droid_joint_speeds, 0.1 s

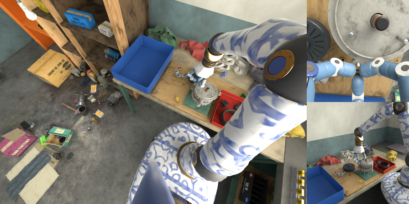R joints -16 17 6 113 -2 50 -133, 439 142 148, 0 0 -100, -91 41 0, 8, tips 0 -12 132, 9 5 132, -11 6 132. Torso joints 510. Base. Camera -8 179 711, 35 19 -92, 48 -88 0

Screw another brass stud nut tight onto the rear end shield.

[0.01, 0.05, 0.00, 0.00, -0.01, -0.05, -0.01, 1.00, 0.000, 0.000, 0.000, 0.000, 0.000, 0.000, 0.000, 0.000, 0.000, 0.000, 0.000, 0.000, 0.00]
